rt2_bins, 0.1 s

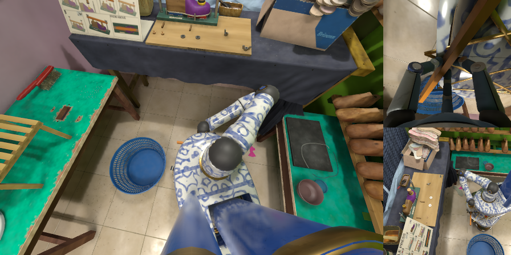R 224 13 283, -11 6 -99, -91 40 12, 20, tips 0 -18 148, 16 9 147, -15 9 147. Base. Head -15 66. Camera -3 136 1170, 39 -10 -91, -26 -97 0

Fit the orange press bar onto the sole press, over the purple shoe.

0 128 127 128 128 128 128 234 128 128 128 126 127 128 130 127 128 128 128 128 128 128
